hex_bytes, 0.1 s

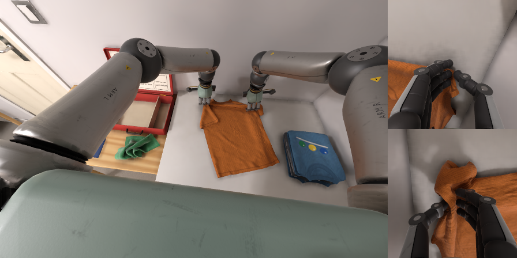R 334 617 521, 21 97 10, 1 10 -99, 14, tips 0 -17 145, 23 15 147, 0 14 147, -23 15 147. L 59 615 558, 1 99 16, 0 -16 99, 2, tips 0 12 145, 23 -8 147, 0 -8 146, -23 -8 146. Base. Camera 652, 0 86 51, 100 0 0

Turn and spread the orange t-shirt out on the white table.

8037E78078337C4805DC98008137FC8008008008008008008008117FD7FD8067F6800800800F138007F07FA8007F48038007E280C8007F4803800800800
